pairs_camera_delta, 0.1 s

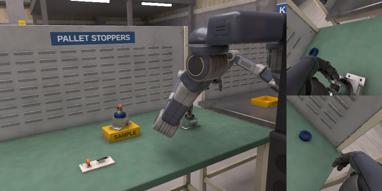R 456 -47 1438, 4 98 21, -63 -14 76, 80, tips 15 -1 125, 24 94 125, 6 94 125, -10 40 66, -21 39 59. L 256 89 1233, 6 98 21, -22 21 -95, 34, tips 15 -22 124, 24 -71 126, 7 -71 125, -10 -40 62, -21 -40 57. Base. Camera 455, -4 -98 -22

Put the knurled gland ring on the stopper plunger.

R: position x=-20 y=+8 z=+7 rotation rx=+0.0 ry=+0.0 rz=-0.1 grip=+1 thumb thumb_x=+0 thumb_y=-1 thumb_z=+0 index index_x=+0 index_y=+0 index_z=+0 middle middle_x=+0 middle_y=+0 middle_z=+0 little little_x=+0 little_y=+0 little_z=+0 | L: position x=-2 y=-27 z=-6 grip=-1 thumb thumb_x=+0 thumb_y=+0 thumb_z=+0 index index_x=+0 index_y=+0 index_z=+0 middle middle_x=+0 middle_y=+0 middle_z=+0 ring ring_x=+0 ring_y=+0 ring_z=+2 little little_x=+0 little_y=+0 little_z=+3 | base forward=+0 left=+0 turn_left=+0.0
